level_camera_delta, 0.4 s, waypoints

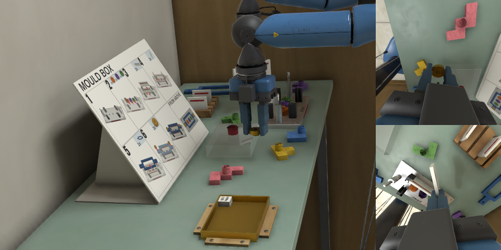R 137 427 1711, 0 100 0, -56 0 83, 5. L 106 483 1349, 0 100 0, -90 0 44, 29. Base. Camera 565, -3 32 95, 99 10 0

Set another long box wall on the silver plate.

R597513465500432500495 L500500501500500500497 B500500500
